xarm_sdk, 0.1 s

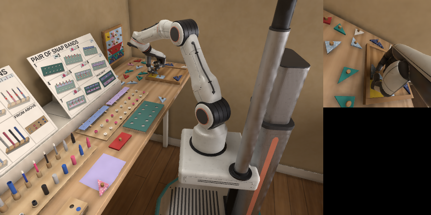R 396 -585 30, -3 -4 -100, -59 -81 5, 0, tips 25 51 155, 26 81 156, 9 62 98, -14 58 87, -30 56 79. Base. Camera 179 801 640, 10 -84 -54, -99 -12 0
arm.set_servo_cartesian([396.0, -584.9, 29.6, 177.4, 0.0, -35.9])
arm.set_gripper_position(0)
arm.move_thumb(24.7, 51.3, 154.5)
arm.move_index(25.7, 81.2, 156.5)
arm.move_middle(8.9, 61.8, 98.0)
arm.move_ring(-13.9, 57.9, 87.3)
arm.move_little(-30.5, 56.5, 79.3)
base.move(0.0, 0.0, 0.0)

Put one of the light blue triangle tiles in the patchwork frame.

arm.set_servo_cartesian([395.5, -585.0, 27.5, 177.4, 0.1, -35.4])
arm.move_thumb(24.6, 52.9, 154.0)
arm.move_index(25.4, 80.0, 155.9)
arm.move_middle(8.8, 61.8, 97.9)
arm.move_ring(-14.1, 58.3, 87.8)
arm.move_little(-30.1, 56.4, 79.2)
